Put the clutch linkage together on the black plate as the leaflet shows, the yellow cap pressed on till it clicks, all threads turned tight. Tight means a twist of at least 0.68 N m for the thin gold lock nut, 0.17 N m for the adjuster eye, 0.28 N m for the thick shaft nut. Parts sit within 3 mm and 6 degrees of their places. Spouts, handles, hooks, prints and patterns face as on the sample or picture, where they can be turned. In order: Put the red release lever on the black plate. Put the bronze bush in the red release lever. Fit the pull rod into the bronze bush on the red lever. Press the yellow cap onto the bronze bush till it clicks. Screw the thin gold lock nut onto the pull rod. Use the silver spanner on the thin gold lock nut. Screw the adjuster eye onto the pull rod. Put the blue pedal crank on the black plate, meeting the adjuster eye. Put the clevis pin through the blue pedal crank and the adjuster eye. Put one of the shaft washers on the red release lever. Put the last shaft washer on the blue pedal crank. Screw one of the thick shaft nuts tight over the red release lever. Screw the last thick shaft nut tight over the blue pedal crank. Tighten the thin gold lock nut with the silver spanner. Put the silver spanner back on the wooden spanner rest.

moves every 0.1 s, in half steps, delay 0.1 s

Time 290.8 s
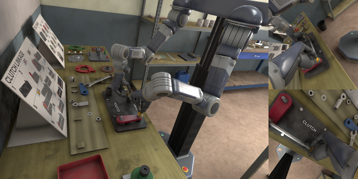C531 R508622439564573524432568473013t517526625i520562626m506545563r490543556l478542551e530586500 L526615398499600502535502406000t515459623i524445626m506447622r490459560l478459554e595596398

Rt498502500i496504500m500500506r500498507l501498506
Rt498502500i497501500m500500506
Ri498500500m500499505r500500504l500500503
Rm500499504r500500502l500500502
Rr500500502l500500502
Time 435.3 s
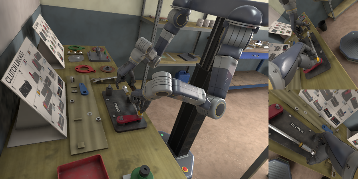C531 R505615449516599505408517465060t518497624i514601624m506544574r490540566l479539559e547598520 L525614398498600503536503407003t515462624i524445625m506444625r490460566l478460559e598594392

Rt497495499
hold
hold
Rt500509502i500489502
Rt500516502i500482502
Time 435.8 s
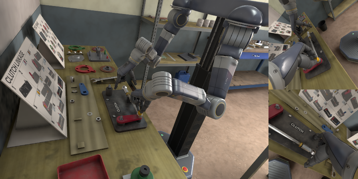C531 R505615449516599505408517465071t515489623i515606624m506544574r490540566l479539559e546598520 L525614398498600503536503407003t515462624i523444625m506444625r490460566l478460559e598594392

Rt500515501 Li500501500m501480508
Rt500511500i500488500
Rt500509500i500489500
Rt500512500i500489500
Rt500512500i500489500 Li501501499
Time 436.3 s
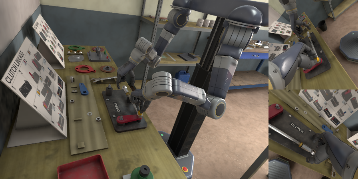C531 R505615449516599505408517465040t515508625i515582626m506544574r490540566l479539559e547598520 L525614398498600503536503407003t515462624i523444626m506444625r490460566l478460559e598594392

Ri500488500
Rt500508500i500490500
Rt500509500i500494500
Rt500500499i500497499
Rt500505498i500492498m500500499r500500498l500500499 Li499500501
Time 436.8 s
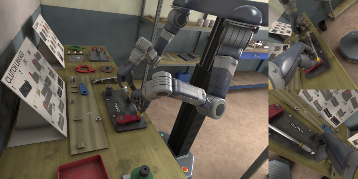C531 R505615449516599505408517465019t515523625i516568626m506544574r490540566l479539559e547598520 L525614398498600503536503407003t515462624i524445625m506444625r490460566l478460559e598594392

Rt500501500i500499500m500499500r499500500l500500501
Rt500506500i500496500m500500499r500500499l499500500
Rt501509499i501495499m500500497r500500498l500500498
Rt500502500i500502500m500500501r500500501l500500501
Rr500500501l501500501 Li500500499
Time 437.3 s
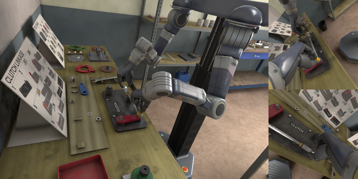C531 R505615449516599505408517465009t516529624i516561624m506544572r490540564l478539558e546598520 L525614398498600503536503407003t515462624i524444626m506444625r490460566l478460559e598594392

Ri499505501m500500502
hold
hold
hold
R501498497499500503500
R502496495498500505500
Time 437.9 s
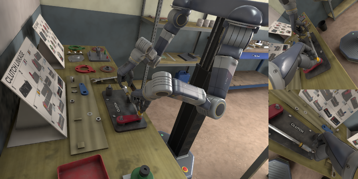C531 R505615449516599505408517465013t515527624i515566625m506544574r490540566l479539560e546598520 L525614398498600503536503407003t515462624i524444625m506444625r490460566l478460559e598594392

R505492491497500510500
R508488488496500512500
R511486485495500515500
R511484485494500518500
R512488487494500518500
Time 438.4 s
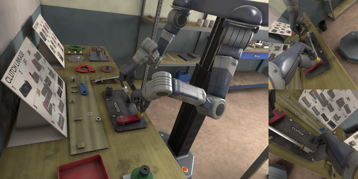C531 R507612446503600501406503465013t515527624i515566625m506544574r490540566l479539560e549599520 L525614398498600503536503407003t515462624i524444625m506444625r490460566l478460559e598594392

R509492490494500518500
R508500494494500518500 Lm501480508
R508504499492500516500
R509510501493500516500
R508512503494500518500
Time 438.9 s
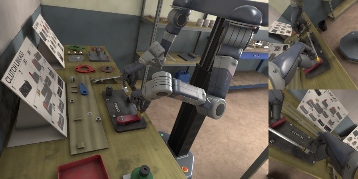C531 R509612444487599495407486465013t515527624i515566625m506544574r490540566l479539560e560602523 L525614398498600503536503407003t515462624i524444625m506444625r490460566l478460559e597594392

R505512502494500518500
R505510502495500515500
R505508502497500510500
R503506501498500505500
Lm501479507
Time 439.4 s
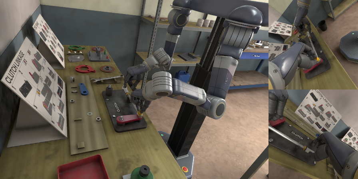C531 R510614445476597491410474466013t515527624i515566625m506544574r490540566l479539560e573602526 L525614398498600503536503407003t515462624i524444625m506444625r490460566l478460559e598594392

hold
hold
R496510500
R496520500 Li500501501
R493522499 Lm500480508
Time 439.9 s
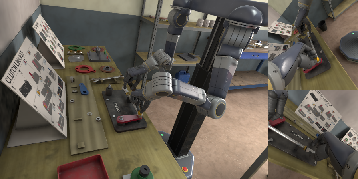C531 R510616445476597491410474466013t515527624i515566625m506544574r490540566l479539560e574602526 L525614398498600503536503407004t515462624i524443625m506444625r490460566l478460559e598594392

R496520500 Li500501500
R506514504 Lm500481508
R516510507 Li500501499
R510516504 Lm501481508
R503524501
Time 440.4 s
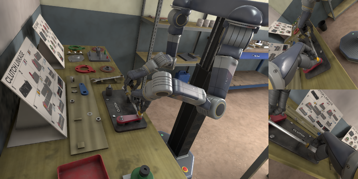C531 R511620445476596490410474466014t515527624i515567625m506544574r490540566l479539560e578602527 L525614398498600503536503407003t515462624i524444625m506444625r490460566l478460559e598594392

R495530498
R492534497
R484522493i500494499
R477504492i500494499
R473494492i500498500
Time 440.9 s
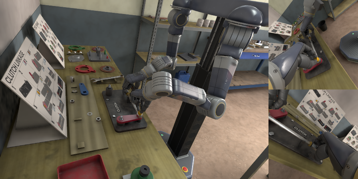C531 R508625444476597491410474466014t515527624i515566625m506543574r490540566l479539560e577602527 L525614398498600503536503407003t515462624i524444625m506444625r490460566l478460559e597594392

R477490492
R487482495i500501500
R497474499
R503470501t500505500
R508474503t500507499
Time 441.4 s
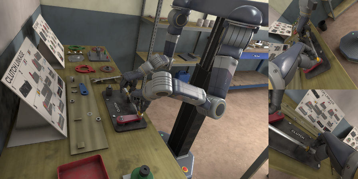C531 R506620443476597491410474466019t515521625i515566625m506544574r490540566l479539560e572602526 L525614398498600503536503407003t515462624i524444625m506444625r490460566l478460559e598594392

R516484507t500508499
R521496509t500508498
R523506508t500503499 Lm502481507
R520512507t500499500
R512518504t500497501
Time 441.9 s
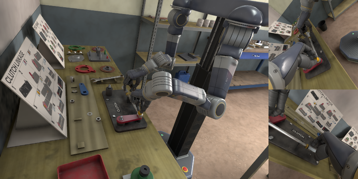C531 R511619445476597491410474466010t515530624i515566625m506544574r490540566l479539560e576602527 L525614398498600503536503407003t515462624i524444625m506444625r490460566l478460559e598594392

R503524501e526498500
R496532500 Li499501500
R490534497
R482522494i500494500 Lm501481507
R477506492i500494500 Lm501481508
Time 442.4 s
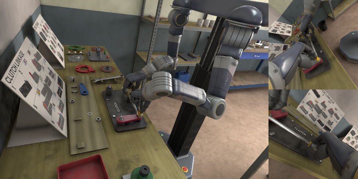C531 R510625445476597491410474466015t515527625i515569625m506544574r490540566l479539560e581602527 L525614398498600503536503407003t515462624i523444626m507444625r490460566l478460559e597594392

R475496491i500498500
R477490492
R487482495i500501500 Lm501481508
R497474499
R503470503t501505499
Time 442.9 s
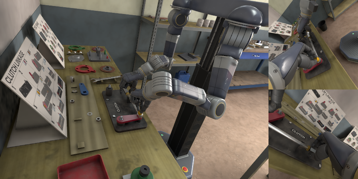C531 R505622443476597491410474466018t515522625i515566626m506544574r490540566l479539560e572603526 L525614398498600503536503407003t515462624i523444626m506444625r490460566l478460559e598594392

R508474503
R515484505t501507499 Li500501499
R518494508t500507499 Lm500481507
R513500505t500503499 Li501501499
Rt499499500
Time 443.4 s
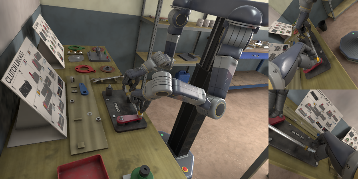C531 R509618444476597491410474466011t515529624i515566626m506544574r490540566l479539560e575602526 L525614398498600503536503407003t515462624i524444625m506444625r490460566l478460559e598594392

R500502500
Li500501500
R501502502t500499500 Li500500501m501481508
R508506503
R516512507
R510520504
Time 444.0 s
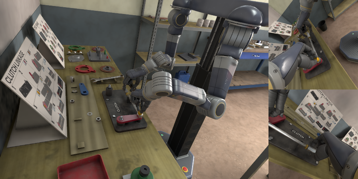C531 R510618445476597491410474466013t515527624i515566626m506544574r490540566l479539560e576602527 L525614398498600503536503407003t515462624i524445626m506444625r490460566l478460559e598594392

R501526502
R493532499
R490534497
R482520494i501494499 Lm501481507
R477504492i501495499
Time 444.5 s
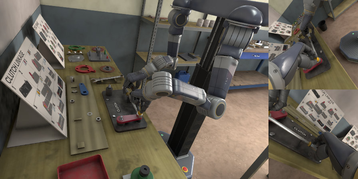C531 R510624445475596490410474466015t515527624i515570626m506544574r490540566l479539560e581602527 L525614398498600503536503407003t515462624i524445626m506444625r490460566l478460559e597594392

R475494491i500498499
R477490492i499500500 Li499500500
R487482495
R497476497i500501500
R503470501t500505499 Li500500499
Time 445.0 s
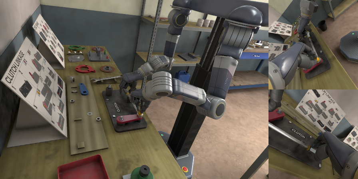C531 R505622443476597491410474466018t515522625i515566625m506544574r490540566l479539560e572603526 L525614398498600503536503407003t515462624i524444626m506444625r490460566l478460559e598594392

R508472503t500507499
R516484507t501508499
R521496509t501508499 Lm502481508
R523504508t501503500
R521512509t500499500
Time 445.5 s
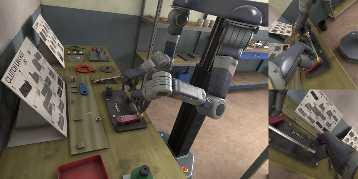C531 R509618445476597491410474466011t515529624i515566625m506544574r490540566l479539560e576602527 L525614398498600503536503407003t515462624i524444625m506444625r490460566l478460559e598594392

R512520504
R503526501 Lm501481507
R495532498t500499500
R490534497i500497500
R482522494i500494500
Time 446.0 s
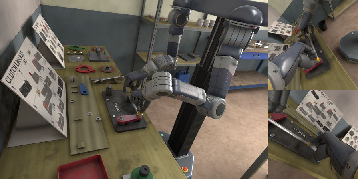C531 R510623445475596490410473466015t515527624i515571626m506544574r490540566l479539560e581602527 L525614398497600503536503407003t515462624i524444625m507444625r490460566l478460559e597594392

R477506492i500495500 Li500500501
R475494491i500498500
R477488492
R487482495i500501500 Lm500481508
R497474499
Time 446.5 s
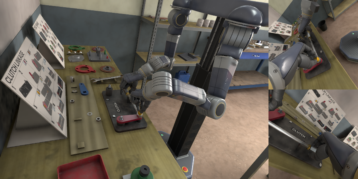C531 R505624443476597491410474466015t515525624i515566626m506544574r490540566l479539560e573602526 L525614398498600503536503407003t515462624i524444626m507444625r490460566l478460559e598594392

R503470501 Li500500499
R508472503t500506499
R514484507t500508499
R521496509t500508499
R523506508t500502500 Lm501481507
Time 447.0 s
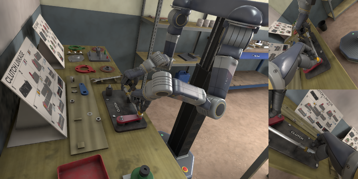C531 R508618444476597490410474466013t515527624i515567626m506544574r490540566l479539560e574602526 L525614398498600503536503407003t515462624i524444625m506444625r490460566l478460559e597594392

R520512507t500499500
R512520504
R503526501t500498500
R496530500
R490532497i500496499 Lm501483507
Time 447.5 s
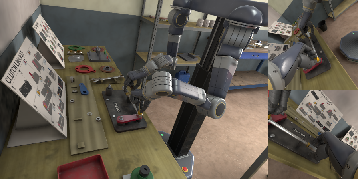C531 R511622445475596490410473466015t515527624i515571626m506544574r490540566l479539560e581602527 L525614398497600503536504407004t515462624i524444625m506442626r490460566l478460559e597594392

R484520493i500494499
R477506492i500494499 Lm501484506
R475494491i500498500 Lm501485506
R477488492i500501500
R487482495
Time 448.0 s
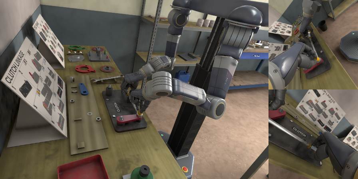C531 R506624443476597491410474466014t515526624i515565625m506543574r490540566l479539560e573602526 L525614398497600503536504407004t515462624i524444625m506442626r490460566l478460559e597594392

R497476497i500501500 Lm501486506
R504470500t501505499
R508472503t501507499
R516482507t501509499 Lm501487506
R523494508t501509499
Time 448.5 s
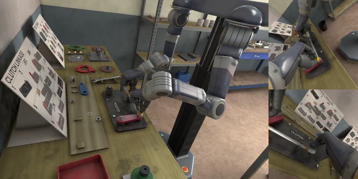C531 R506618444476597490410474466017t515523625i515567625m506544574r490540566l479539560e573602526 L525614398497600503536504407004t515462624i524444625m507442626r490460566l478460559e597594392

R525506507t500504499
R523512508t500499500
R512518504e538496502 Lm501488506
R502526499t500497501
R495532498
